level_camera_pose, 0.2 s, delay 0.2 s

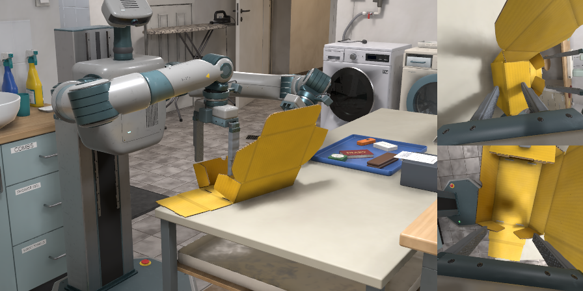R -12 472 1469, -2 100 2, 65 3 -76, 128. L 168 484 1622, -51 72 -47, -53 -69 -48, 62. Base. Camera 570, 0 28 96, 100 0 0
R497618617498600502565503424128 L542621656449572453447431452062 B500500500

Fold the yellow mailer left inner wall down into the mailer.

R497622619499600502564502423128 L542621656449572453446431451062
